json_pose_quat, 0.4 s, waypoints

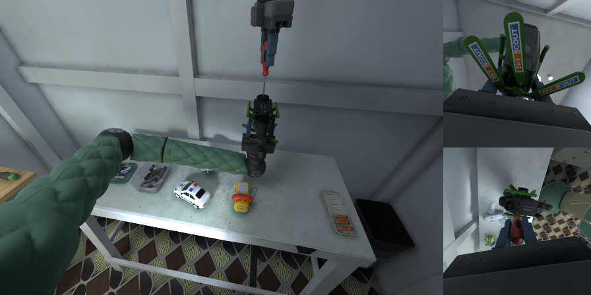R 674 -21 561, -1 -6 -100, -92 -38 3, 22. L 651 -29 395, 0 1 100, -1 100 -1, 57. Base. Head 9 39. Camera 150 13 684, 76 13 -64, 16 -99 0
{"right": {"position": [0.674, -0.021, 0.561], "rotation": [0.027, 0.831, -0.556, 0.015], "gripper": 0.022}, "left": {"position": [0.651, -0.029, 0.395], "rotation": [1.000, -0.003, 0.002, 0.005], "gripper": 0.057}, "base": [0.000, 0.000, 0.000], "head": [0.164, 0.681]}

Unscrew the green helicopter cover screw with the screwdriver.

{"right": {"position": [0.675, -0.020, 0.558], "rotation": [0.032, 0.992, -0.125, -0.002], "gripper": 0.000}, "left": {"position": [0.651, -0.029, 0.399], "rotation": [1.000, -0.003, 0.000, 0.005], "gripper": 0.047}}
